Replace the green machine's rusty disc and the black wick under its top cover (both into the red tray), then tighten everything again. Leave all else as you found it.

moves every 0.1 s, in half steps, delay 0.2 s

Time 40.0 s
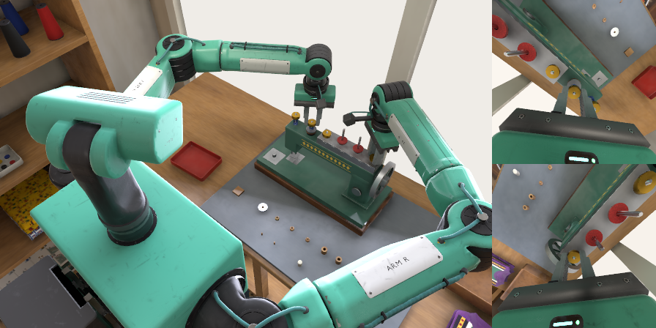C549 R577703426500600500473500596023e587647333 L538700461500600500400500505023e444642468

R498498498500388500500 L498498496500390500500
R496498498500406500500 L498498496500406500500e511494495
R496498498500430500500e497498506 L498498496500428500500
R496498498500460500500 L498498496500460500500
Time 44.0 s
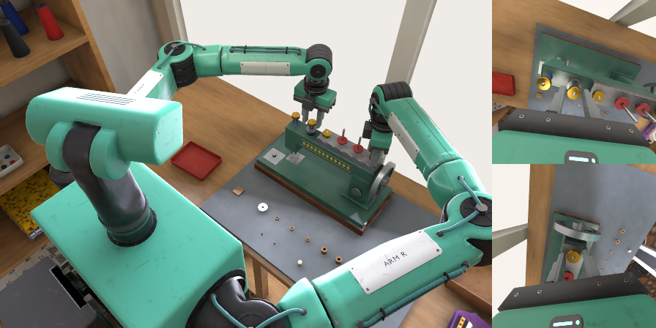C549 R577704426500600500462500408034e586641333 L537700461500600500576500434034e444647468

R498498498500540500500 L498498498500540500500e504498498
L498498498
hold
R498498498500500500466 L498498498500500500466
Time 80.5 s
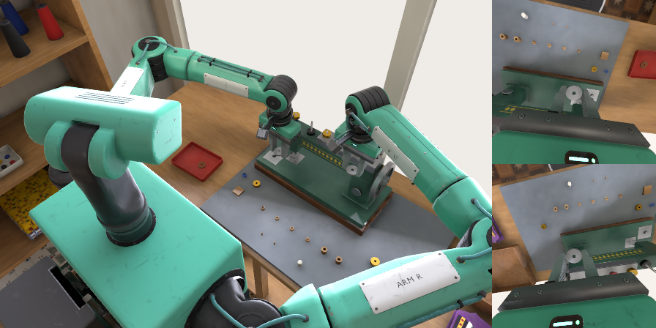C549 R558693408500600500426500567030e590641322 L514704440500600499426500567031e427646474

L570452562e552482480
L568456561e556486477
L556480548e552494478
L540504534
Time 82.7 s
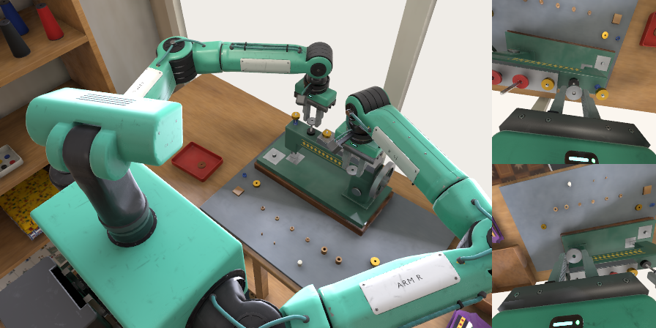C549 R558693408500600500426500567030e590641322 L538699461500600500426500567031e444644468

L496544498
L498530498
L498516498
L498510496
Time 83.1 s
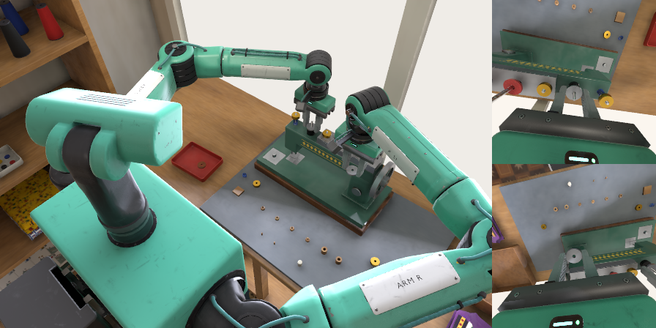C549 R558693408500600500426500567030e590641322 L538705461500600500426499567031e444647468

L498502498
hold
hold
L498500500500500500513
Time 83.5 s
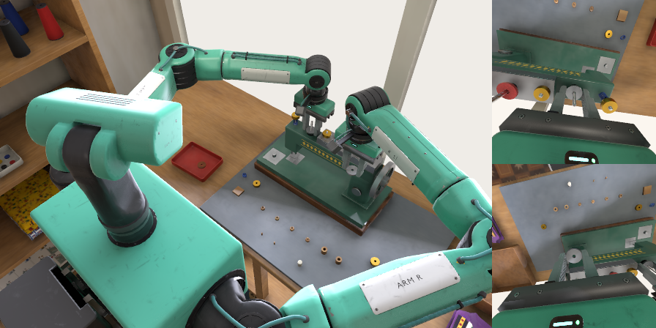C549 R557693408500600500426500567030e590641322 L538708461500600500426500567031e444649468

hold
hold
hold
hold
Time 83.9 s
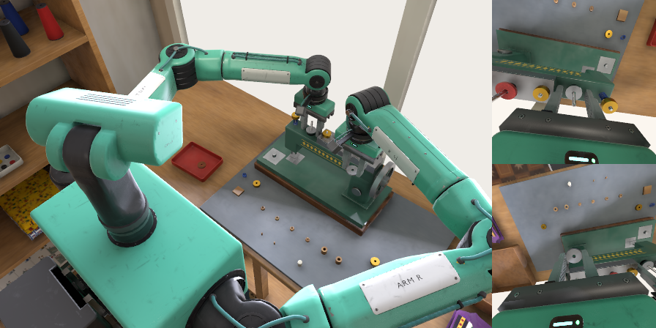C549 R558693408500600500426500567030e590641322 L538708461500600500426500567044e444649468

L498490498
L498480498
L498468498e502484498
L498460498e504476496
L498452498
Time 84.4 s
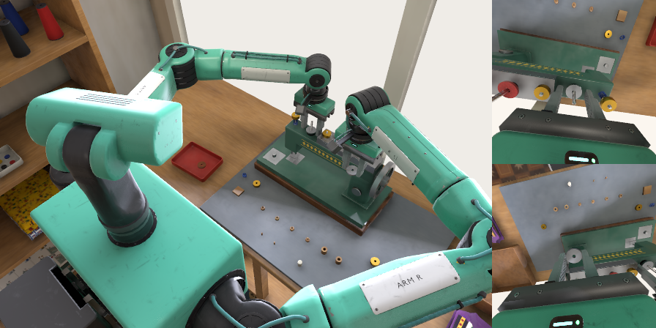C549 R558693408500600500426500567030e590641322 L538706461500600500426500567044e444648468

L496448498500500500486
L484434498
R496498502 L466436498
R488496520 L436478500
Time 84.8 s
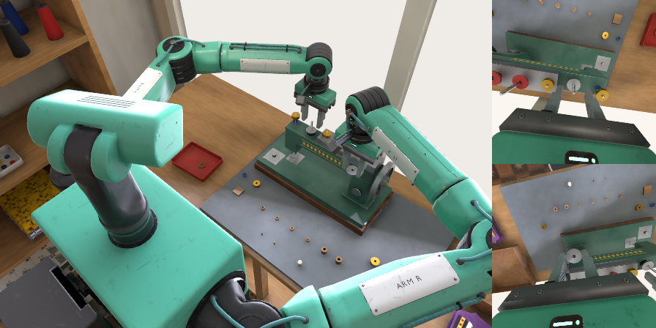C549 R558693408500600500426500567030e590641322 L537697461500600500426500567035e444643468

R479494543 L413532498
R468492572 L401568500e413532532
R461490593 L405572501e414532526
R458490602 L405574497e418532520
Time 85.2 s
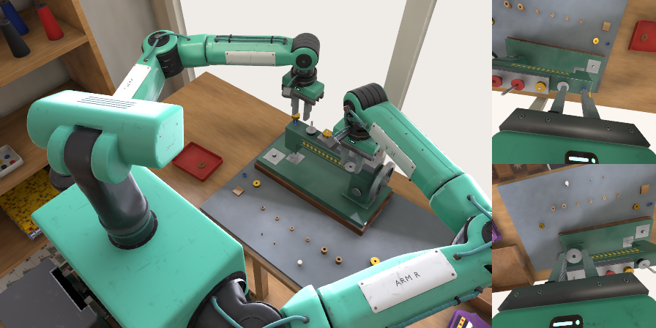C549 R555693414500600499426500567030e587641330 L524695461500600501426500567030e428643474

R457492600 L405576495e415540516
R459486599 L407570495e419534510
R459486599 L409572495e420534507
R459490599 L415580496e428540502
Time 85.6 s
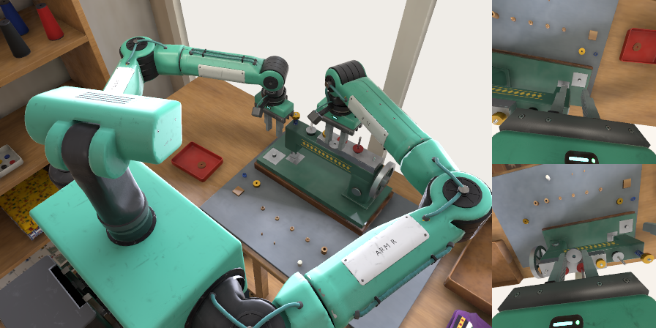C549 R547691435500600499426501567030e576639350 L504710461500600501426500567030e410650477

R463488597 L425584497e437536499
R471512576 L439600495e455544497
R482522552 L455602495e473540497
R493520523 L475596495
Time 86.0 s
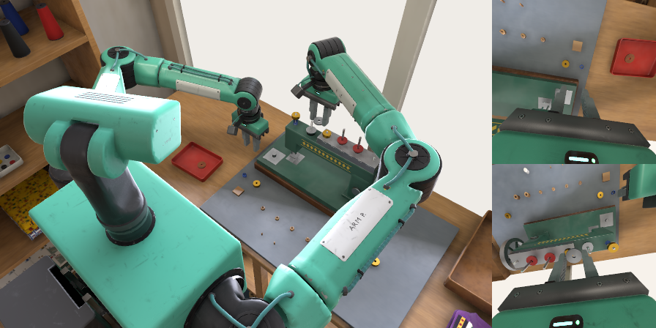C549 R540689454500600499426501567030e564639364 L489726461500600501426500567030e399656477

R500510502 L489582495
R502510496502500500500 L498554496
R497520494 L500532496
R496518496 L500512498
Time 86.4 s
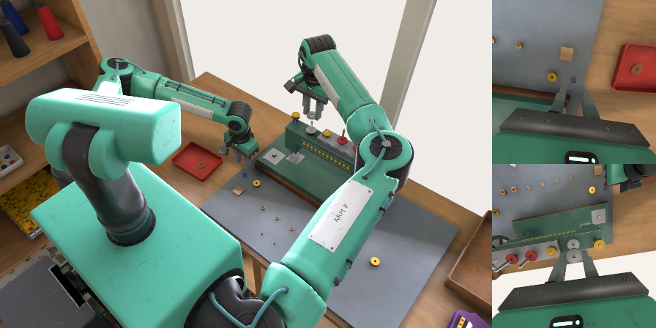C549 R537693461500600499426501567030e558642370 L483746461500600500426500567030e395664477

R500510496 L500504498
hold
hold
R500498496
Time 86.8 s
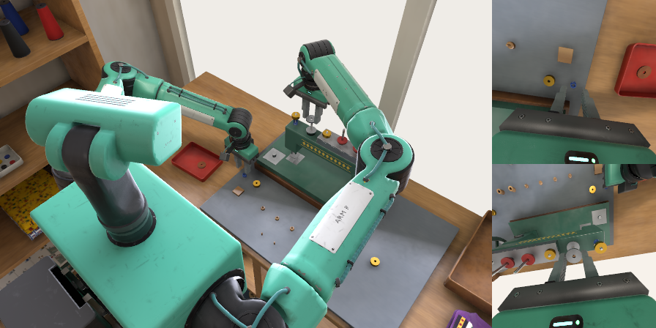C549 R537696461500600500425500567030e558643370 L483751461500600500426500567030e396666477

hold
hold
hold
hold
R503498494 L502498496
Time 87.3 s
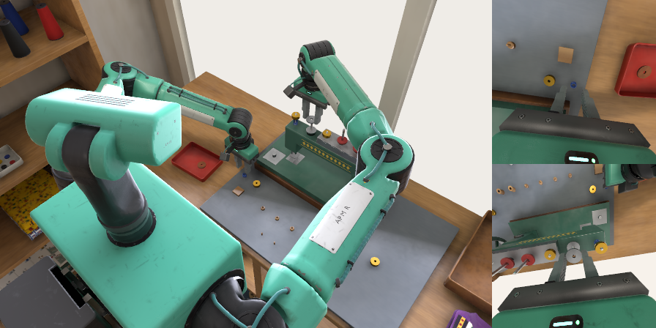C549 R537697461500600500425500567030e558644370 L483751461500600500426500567030e396666477

hold
hold
hold
R500500496 L500522498
R500504498 L502546498
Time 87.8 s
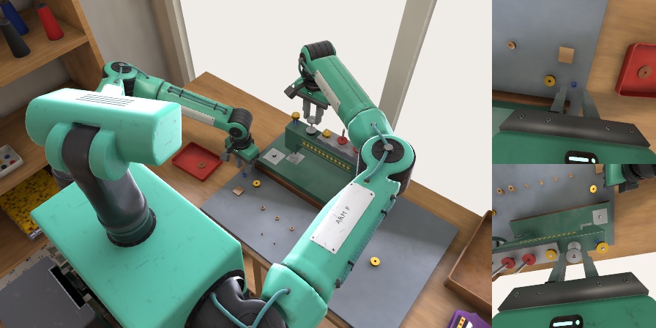C549 R538697461500600500426500567030e559644370 L483751461500600500426500567030e396666477

R500508498 L502548498
R502508498 L500530498
R502504496 L500514498
R500500496 L500504496
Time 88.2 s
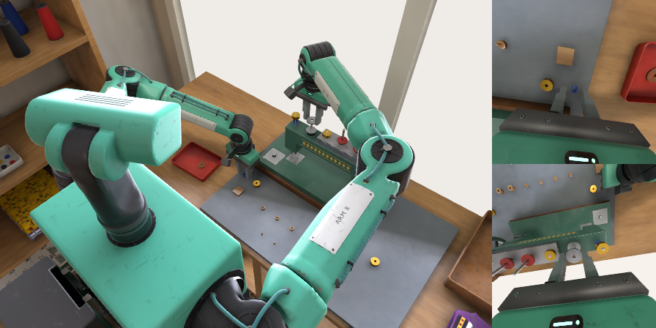C549 R538698461500600500425500567030e558644370 L483758461500600500426500567030e398670476

hold
L500498496500500500480
hold
hold
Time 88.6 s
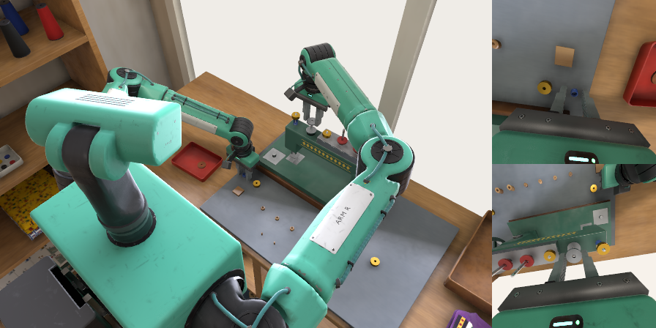C549 R538699461500600500425500567030e559645370 L483760461500600500426500567030e398671476

hold
hold
L500498498500500500495
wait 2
R500516496
R500534496
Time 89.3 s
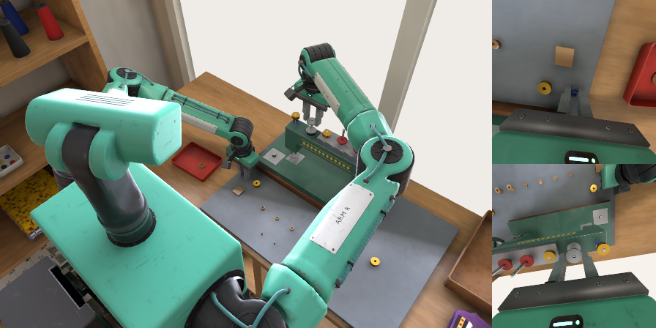C549 R538699461500600500425500567030e559645370 L483760461500600500426500567013e398671476

R500538496
R502526496
R500516496
R500510496
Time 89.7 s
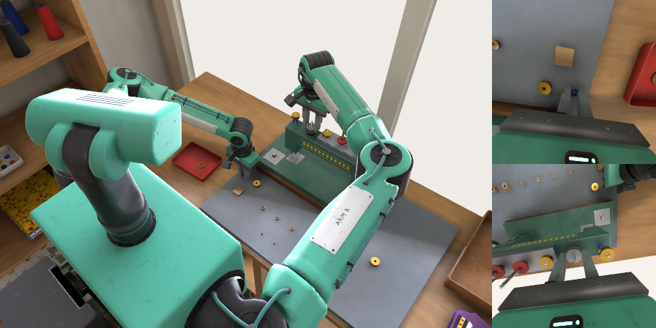C549 R538705461500600500426500567030e559648370 L483760461500600500426500567013e398671476

hold
hold
R500500496500500500513
hold
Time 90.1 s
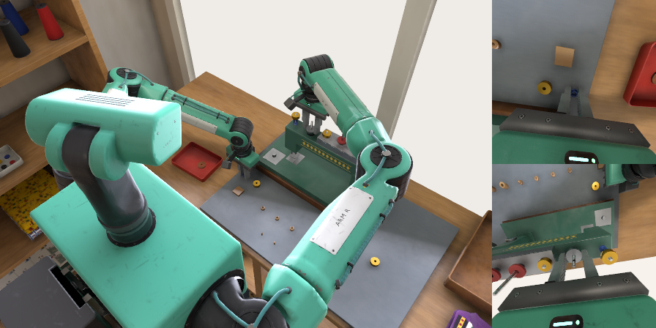C549 R538707461500600500426500567030e559649370 L483760461500600500426500567013e398671476

hold
hold
R502496496 L502496498
R502490496 L502488498
R500482496 L500480498
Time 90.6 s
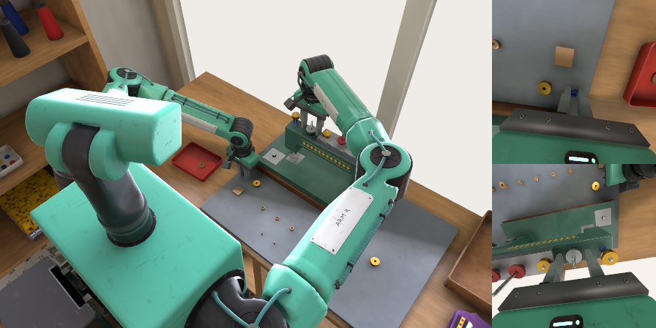C549 R538707461500600500426500567043e559649370 L483760461500600500426500567013e398671476

R500472496 L500468496e498480502
R500466496 L500454496500502500500
R500460496 L500432498500514500500
R502454496500502500524 L500414498500528500500
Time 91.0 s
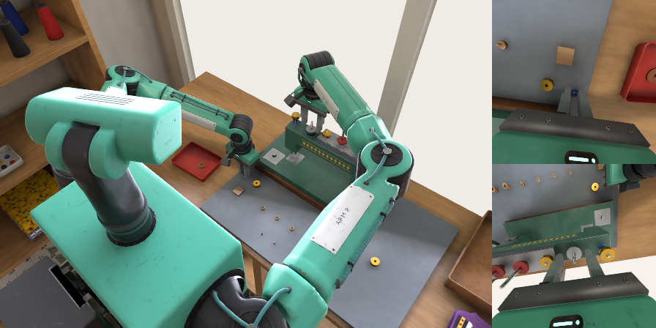C549 R538702461500600500425500567043e559646370 L483754461500600500426500567013e397667476

R505434489500516500500 L502394500500536500500
R514420478502530500500 L502386498500538500500e492448503
R535426452502538500500 L506384497500538500500e498446502
R556446425500542502500 L516384496500538500500e508450501
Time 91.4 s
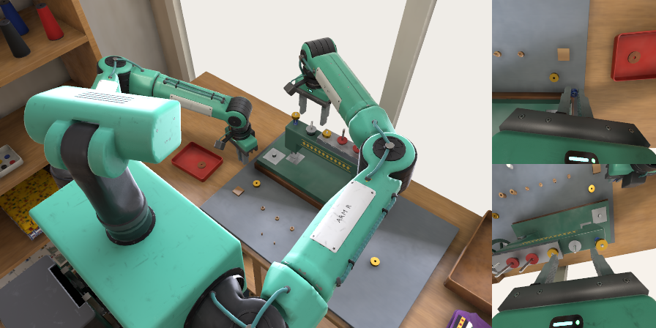C549 R538692460500600500431500572067e559642370 L483737461501600500440500580013e394661477

R568468409500542502500 L530390495500536502500e524456501
R571480405500540500500e567490418 L546396497500536502500e542458501
R571486405498538500500e562490414 L560406499500538502500e560464499
R569482405498540500500 L577414501500538500500e576464499
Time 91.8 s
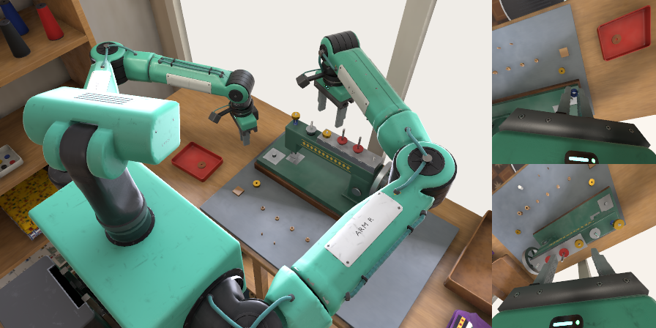C549 R549683445500600501454499589067e570636357 L487714461501600500464500593013e395650477

R569488403500540500500 L588434498500538500500e592474495
R569486405500540500500 L600444498500536500500e600480490
R569486405500540502500 L606456498500536500500e609480483
R569488405498540502500 L609462499502536498500
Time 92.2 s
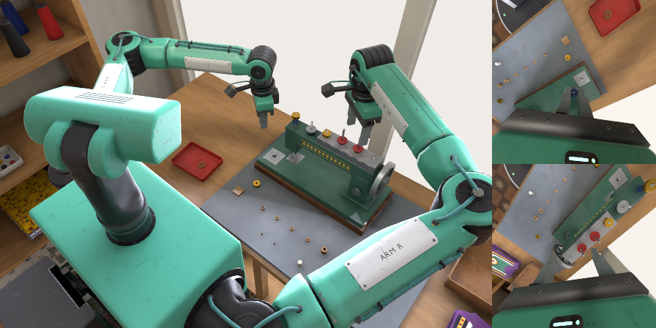C549 R564680426501600501481499598067e583634338 L503698461500600500491500600013e409643477

R569490405498540500500 L609464499502538498500
R564500412500540500500 L605470500502538498500
R543522437500540500500 L587490500500538498500
R520542467500536500500 L560514499500534498500
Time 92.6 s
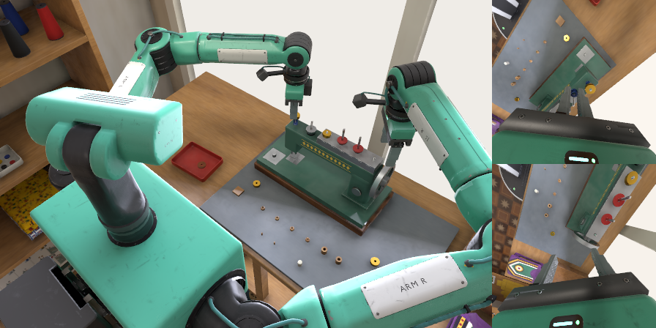C549 R578678407500600500511500599067e590634318 L526690461500600500518501598013e431639472

R503534492498522498500 L529528503502522500500
L503528506
R492496503500502500500 L492520503
R494496499 L494510499500500498500
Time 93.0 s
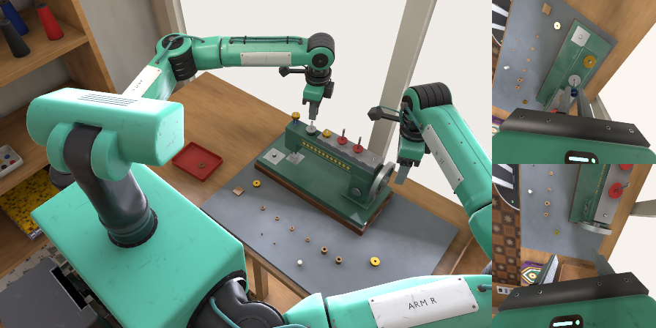C549 R583685400500600500531500595067e593637308 L538693461500600500537500593013e444641467

L498502496
hold
hold
hold
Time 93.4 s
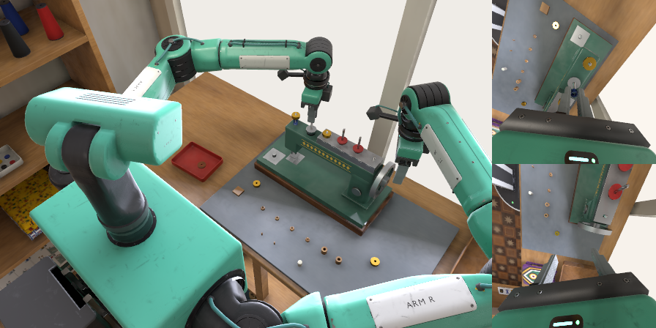C549 R583685400500600500532500595067e593637308 L538695461500600500537500593013e444643468

hold
hold
R496496500 L496498498
R494496503 L494498501
hold
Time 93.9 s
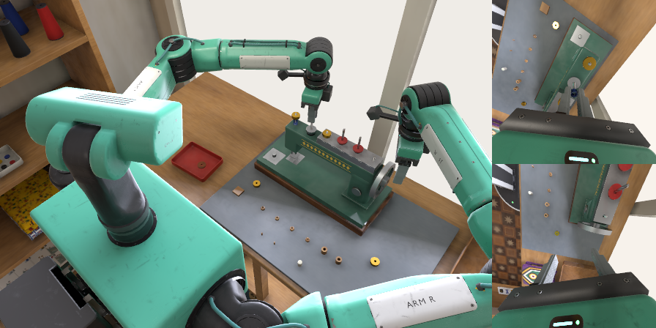C549 R583685400500600500532500595067e593637308 L537695461500600500537500593013e444643468

hold
hold
L498502498
L498506498
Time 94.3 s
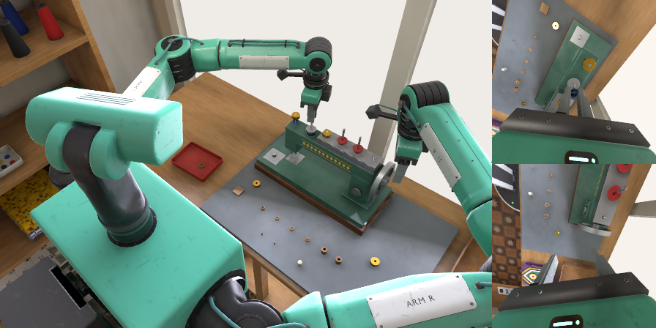C549 R582684401500600500531500595067e593637309 L537695461500600500537500593013e444643468

L500508498
L500508498e508502497
Le506500497
hold
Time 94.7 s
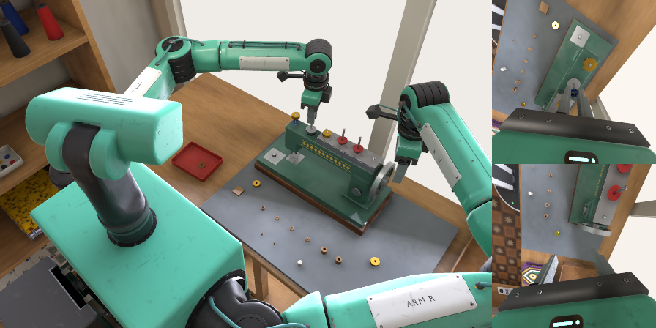C549 R583684401500600500531500595067e593637309 L537696461500600500537500593013e444644468

hold
hold
L496514498
L496528498
L496532498
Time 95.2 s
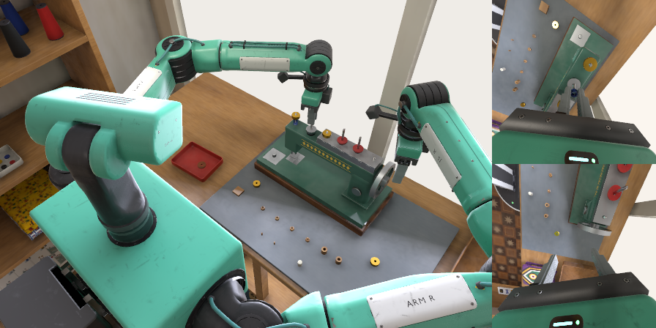C549 R583684401500600500531500595067e593637309 L537697461500600500537500593013e444643468

L498524500
L498516500
L498510498
hold
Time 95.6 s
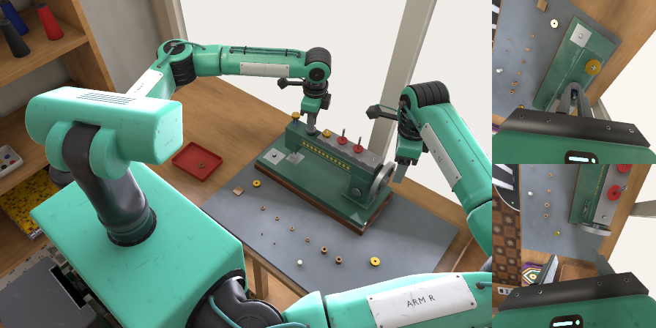C549 R583684401500600500532500595067e593637309 L537703461500600500537500593013e444646468

hold
hold
L498500500500500500517
hold
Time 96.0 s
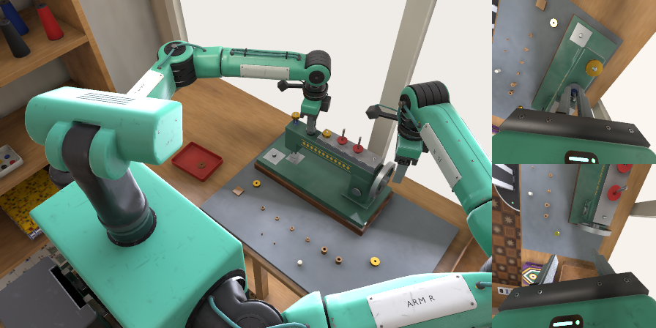C549 R583684401500600500531500595067e593637309 L537704461500600500537500593013e444647468

hold
hold
L496494498
L496488498
L498480498
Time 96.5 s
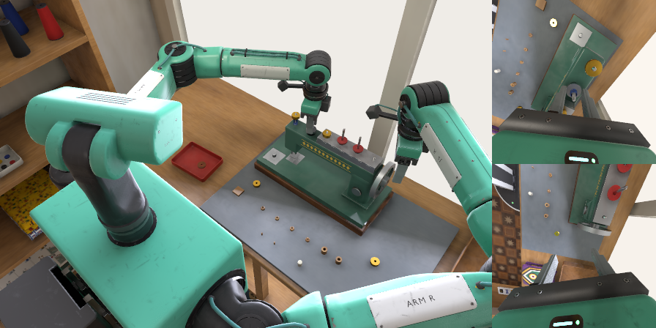C549 R583684401500600500531500595067e593637309 L538705461500600500537500593030e444647468

L498474498
L498468498
L498464500e505480495
L500450498500508500508e507472493
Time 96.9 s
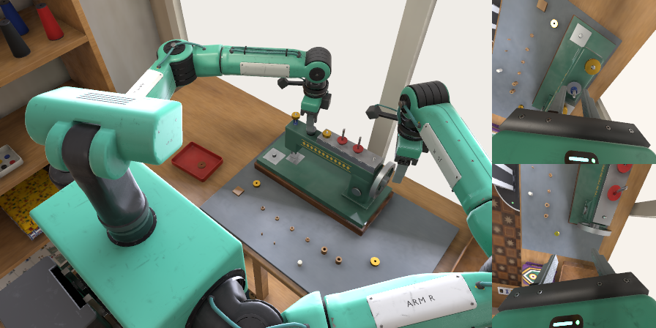C549 R583684401500600500531500595067e593637309 L537701461500600500537500593030e444646468

L502430496500524500500e513468490
L520438480500536500500e530476482
L547478454500540500500e555498471
L554524447500540500500e565514468
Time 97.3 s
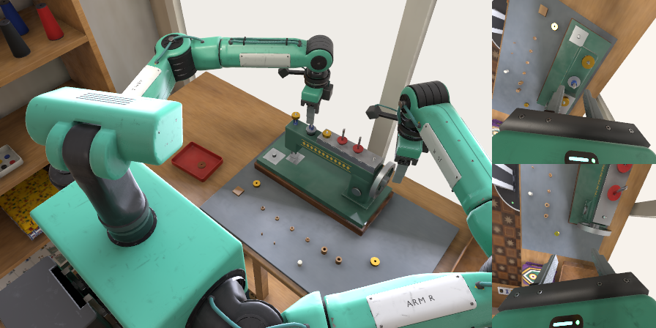C549 R583684401500600500531500595067e593637309 L538691461500600500544500590038e444640467

L538556463500540500500
L516560484500530500500
L501544494
L494528499500504498500
